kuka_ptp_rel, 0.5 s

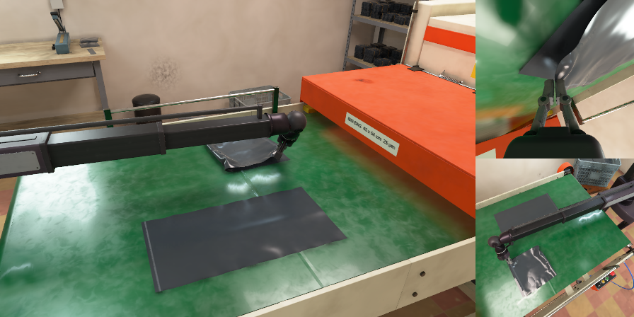R joints 5 297 318 34 -90 126, 1150 5 867, 5 56 -83, -76 56 33, 2. Torso joints 529. Camera 567 -1059 1530, 31 81 -51, 93 -36 0

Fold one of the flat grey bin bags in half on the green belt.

PTP_REL {A1 0.35, A2 0.7, A3 0.0, A4 -0.31, A5 2.48, A6 1.02}
GRIP(13.8)
